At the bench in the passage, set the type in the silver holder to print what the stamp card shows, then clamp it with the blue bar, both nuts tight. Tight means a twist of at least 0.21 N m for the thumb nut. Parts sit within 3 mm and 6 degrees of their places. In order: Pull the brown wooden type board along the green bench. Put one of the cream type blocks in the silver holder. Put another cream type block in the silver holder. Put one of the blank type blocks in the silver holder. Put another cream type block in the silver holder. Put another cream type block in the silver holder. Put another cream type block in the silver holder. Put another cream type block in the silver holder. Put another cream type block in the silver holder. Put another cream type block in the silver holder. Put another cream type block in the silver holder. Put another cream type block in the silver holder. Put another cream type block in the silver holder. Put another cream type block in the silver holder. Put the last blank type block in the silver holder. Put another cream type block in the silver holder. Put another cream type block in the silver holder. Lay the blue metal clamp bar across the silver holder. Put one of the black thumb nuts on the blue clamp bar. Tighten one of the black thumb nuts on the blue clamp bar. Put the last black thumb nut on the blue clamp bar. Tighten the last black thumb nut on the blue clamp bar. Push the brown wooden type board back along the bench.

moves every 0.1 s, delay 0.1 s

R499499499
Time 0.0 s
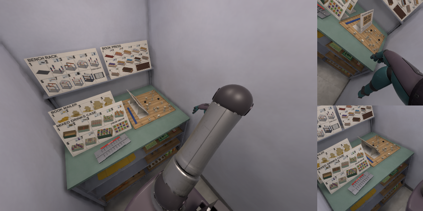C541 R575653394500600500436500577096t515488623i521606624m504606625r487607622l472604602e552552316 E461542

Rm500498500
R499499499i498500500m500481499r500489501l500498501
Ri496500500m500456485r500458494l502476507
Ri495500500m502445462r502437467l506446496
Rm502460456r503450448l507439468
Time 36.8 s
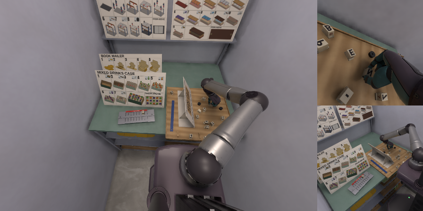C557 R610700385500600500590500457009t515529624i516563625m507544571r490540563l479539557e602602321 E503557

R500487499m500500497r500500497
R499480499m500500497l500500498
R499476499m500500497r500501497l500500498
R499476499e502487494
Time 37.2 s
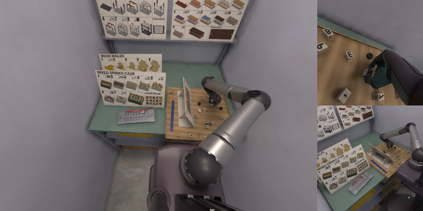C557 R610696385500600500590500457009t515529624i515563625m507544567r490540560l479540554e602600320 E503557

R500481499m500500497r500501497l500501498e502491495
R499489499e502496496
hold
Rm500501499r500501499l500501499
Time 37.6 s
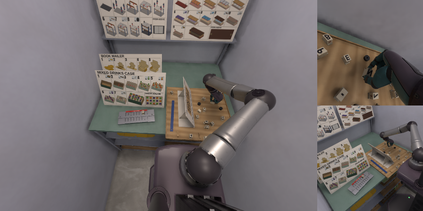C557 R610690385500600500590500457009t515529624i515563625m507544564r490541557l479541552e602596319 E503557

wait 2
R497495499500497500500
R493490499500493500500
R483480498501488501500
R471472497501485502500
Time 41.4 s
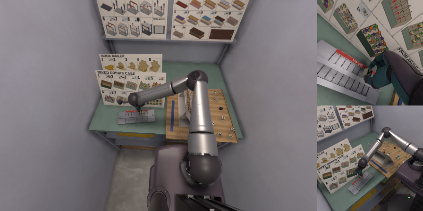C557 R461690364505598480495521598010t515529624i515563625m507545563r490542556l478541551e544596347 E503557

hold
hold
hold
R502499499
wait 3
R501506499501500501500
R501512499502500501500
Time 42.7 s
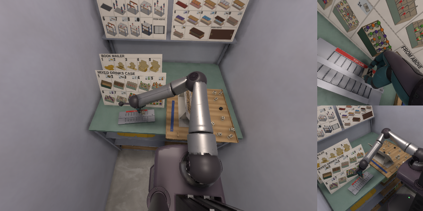C557 R462695364504598481494519598010t515529624i515563625m507545563r490542556l478541551e543598348 E503557

R501505499
R500505499
R500503500
R501502501
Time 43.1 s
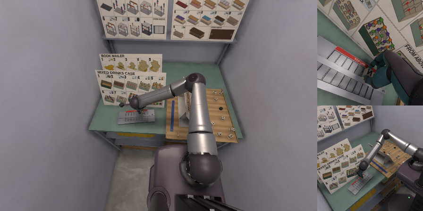C557 R462697364504598481494519598010t515529624i515563625m507545563r490542556l478541551e543601348 E503557

R501501500503500500500
R502501498506500500500
R501501496509500501500
R501501495510500501500
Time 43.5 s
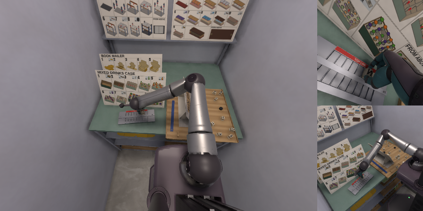C557 R462698364504599484494516599010t515529624i515563625m507545563r490542556l478541551e542601348 E503557

R501501496508500501500
R501501496506500501500
hold
hold
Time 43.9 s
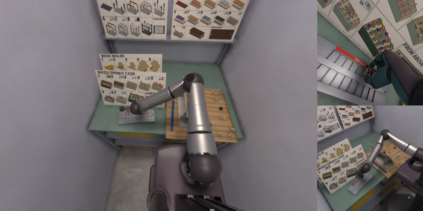C557 R462699364503600494494506600010t515529624i515563625m507545563r490542556l478541551e541600348 E503557

hold
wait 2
Rt501509498i501491498
Rt501500500i500499500
Rt500498500i500502500
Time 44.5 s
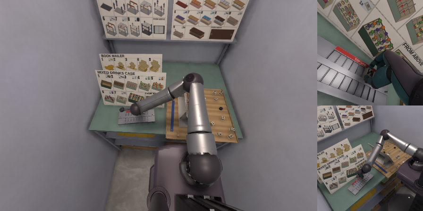C557 R462699364503600495494505600010t515529624i515563625m507545563r490542556l478541551e540600348 E503557

Rt500496500i500503500
hold
hold
Rt500501500i500502500m500499504r500499504l500500502
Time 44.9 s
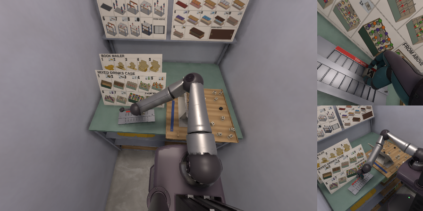C557 R462699363503600495494505600015t515526624i515566626m507545563r490542556l478541551e540600348 E503557

Rt500501500m500498507l500499503
R501496499t500500501m499499508r500497504l501498506
R501490499t500499500m500498504r500499505
R502479499500502500500t500497500i500502499m500500502l500500503
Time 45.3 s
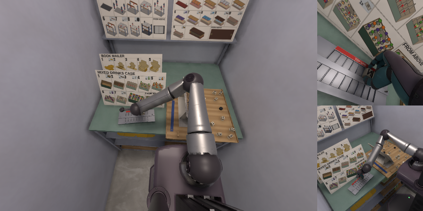C557 R462699363503600495494505600015t515526624i515568626m507543569r490540560l478540554e540600348 E503557

R503465500500507500500i500502500m500500502r500501503l500500502e503480496
R510451500500516500500i500502500r500500502l500500502e506474494
R522442501500527500500m500500502r500500502e510469492
R537440501500534500500m500501502e518468490
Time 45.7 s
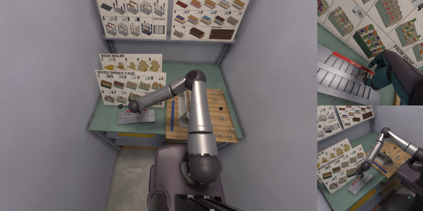C557 R463688364502600495502505600019t515523624i515571626m507542572r490540565l479540558e542594347 E503557

R549443502500537500500e526468488
R559450502500536500500l500499501e533469485
R566456502500536499500e539472483
R571462502500535499500e543475480
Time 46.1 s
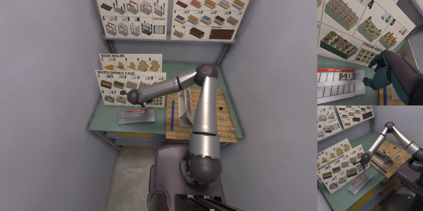C557 R477669365499600495543505590019t515523624i515571626m507543574r490540566l479539559e551582343 E503557

R573467502500534500500e545478477
R575472502500534500500e547480474
R577476501499534500500e547483472
R579481501499534500500e546486470
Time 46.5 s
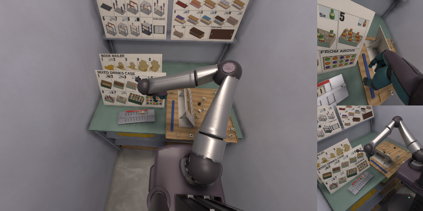C557 R502656366497600496575505565019t515523624i515571626m507543574r490540566l478539560e566574335 E503557

R580486501499534500500e545489469
R580492501499534500500e536483466
R580497501499535500500e528481466
R578504501500536499500e524488471
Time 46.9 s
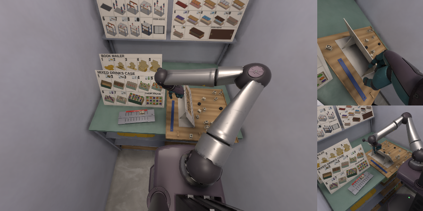C557 R529651367495600497595506529019t515523624i515571626m507543574r490540566l478539560e582569324 E503557

R576512500500537499500e524501479
R572520500500538498500e523512488
R568528500500539497500e521519496
R561537500500539496500
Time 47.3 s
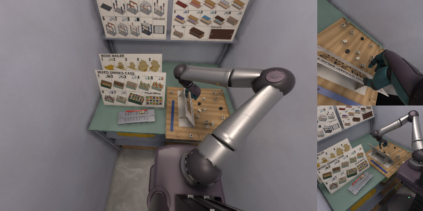C557 R556654368494600499599506485019t515523624i515571626m507543574r490540566l478539560e591567315 E503557

R555547501500538496500
R545553501499535497500
R534556500499530497500
R522552500500524498500
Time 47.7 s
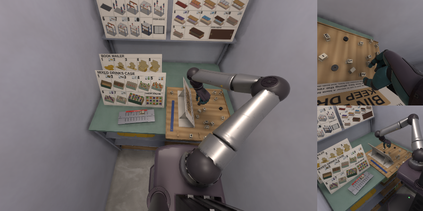C557 R576670369498600500582502442019t515523624i515571626m507543574r490540566l478539560e596578318 E503557

R512546499500517499500
R506535499500512499500e503530509
R502524499
R500513499501503500500
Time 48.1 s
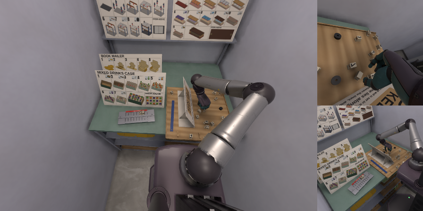C557 R582687369499600500565500424019t515523624i515571626m507543574r490540566l478539560e598590322 E503557

R499505499501501500500
hold
hold
hold
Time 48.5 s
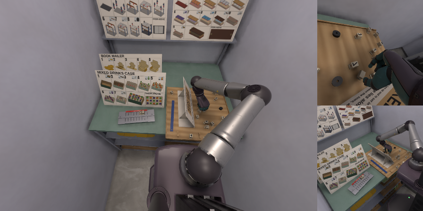C557 R582690369500600500563500422019t515523624i515571626m507543574r490540566l478539560e598593323 E503557

hold
hold
R499500499
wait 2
R500508500500501500500
R500516500
R500522500499501500500
R500522500
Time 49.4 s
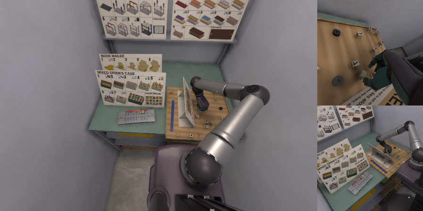C557 R582693369500600500562500422019t515523624i515571626m507543574r490540566l478539560e598595324 E503557

R500518500500501500500
R500513499
R500507499
hold
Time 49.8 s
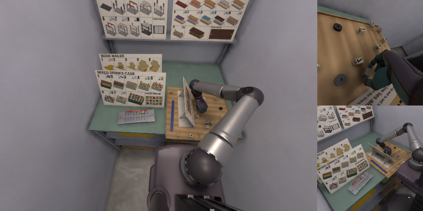C557 R582700369500600499561500421019t515523624i515571626m507543574r490540566l478539560e597600325 E503557

R499501499
hold
Rt500510500i500495500
hold
R500499499t500504500i500494500
